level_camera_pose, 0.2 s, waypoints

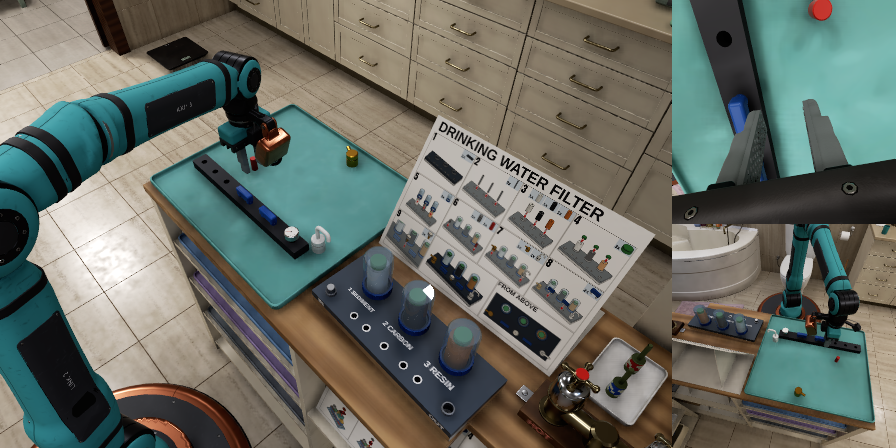R -213 750 874, 0 100 -1, 68 1 73, 32. Camera 844, -2 74 67, 100 3 0
R447687468500600499568501573032

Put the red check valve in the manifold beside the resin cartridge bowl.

R443691485500600500568500573032
